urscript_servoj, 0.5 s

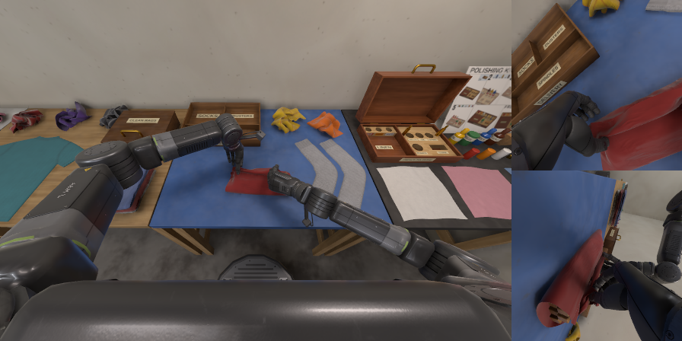R joints 19 44 -57 118 0 -28 -29, 437 -83 68, 88 -1 -47, 1 100 0, 0, tips 17 44 125, 21 57 125, 3 50 127, -12 47 122, -27 48 110. L joints 68 22 -85 81 59 -77 59, 489 70 47, -41 1 -91, -91 1 41, 47, tips 15 -16 125, 21 -78 125, 4 -78 125, -13 -78 122, -28 -81 109. Torso joints 362. Base. Head 0 54. Camera 67 -1 623, 58 0 -82, 0 -100 0
servoj([0.3372, 0.7624, -0.9862, 2.0527, 0.0048, -0.4949, -0.5142]) # right
rq_move(255) # right
set_thumb([0.017, 0.044, 0.125]) # right
set_index([0.021, 0.057, 0.125]) # right
set_middle([0.003, 0.050, 0.127]) # right
set_ring([-0.012, 0.047, 0.122]) # right
set_little([-0.027, 0.048, 0.110]) # right
servoj([1.1922, 0.3919, -1.4767, 1.4068, 1.0363, -1.3460, 1.0372]) # left
rq_move(129) # left
set_thumb([0.015, -0.016, 0.125]) # left
set_index([0.021, -0.078, 0.125]) # left
set_middle([0.004, -0.078, 0.125]) # left
set_ring([-0.013, -0.078, 0.122]) # left
set_little([-0.028, -0.081, 0.109]) # left
set_torso([0.362])
set_base([0.000, 0.000, 0.0000])
set_head([0.0001, 0.9506])

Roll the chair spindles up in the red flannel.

set_thumb([0.017, 0.067, 0.116]) # right
set_index([0.020, 0.047, 0.121]) # right
set_middle([0.005, 0.041, 0.122]) # right
servoj([1.1949, 0.3799, -1.4730, 1.3744, 1.0393, -1.3392, 1.0179]) # left
set_base([0.000, 0.000, -0.0001])
